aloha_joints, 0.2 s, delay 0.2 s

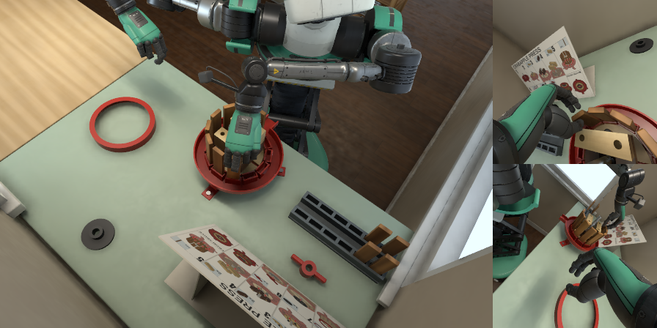R joints 128 119 -71 116 131 -106 -46, 271 -430 192, 0 0 -100, 51 86 0, 21, tips 15 28 124, 23 64 125, 6 65 126, -10 40 66, -22 39 60. L joints 134 -1 -94 76 82 -83 77, 556 -145 182, 1 0 -100, -100 1 -1, 21, tips 15 -29 124, 24 -65 125, 6 -65 126, -10 -40 62, -21 -39 57. Torso joints 131. Base. Camera 975 -90 895, -50 -3 -87, -16 99 6
[2.342, -0.025, -1.641, 1.318, 1.425, -1.457, 1.348, 0.22, 0.015, -0.029, 0.124, 0.024, -0.065, 0.125, 0.006, -0.065, 0.126, -0.010, -0.040, 0.062, -0.021, -0.039, 0.057, 2.232, 2.076, -1.238, 2.027, 2.292, -1.844, -0.798, 0.22, 0.015, 0.028, 0.124, 0.023, 0.064, 0.125, 0.006, 0.065, 0.126, -0.010, 0.040, 0.066, -0.022, 0.039, 0.060, 0.131, 0.000, 0.000, 0.000]

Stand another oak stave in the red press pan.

[2.343, 0.164, -1.628, 1.410, 1.437, -1.411, 1.189, 0.27, 0.015, -0.027, 0.124, 0.024, -0.067, 0.125, 0.006, -0.067, 0.126, -0.010, -0.040, 0.065, -0.021, -0.039, 0.059, 2.232, 2.075, -1.237, 2.028, 2.292, -1.844, -0.795, 0.22, 0.015, 0.029, 0.124, 0.024, 0.065, 0.126, 0.006, 0.065, 0.126, -0.010, 0.040, 0.066, -0.021, 0.039, 0.060, 0.130, 0.000, 0.000, 0.000]
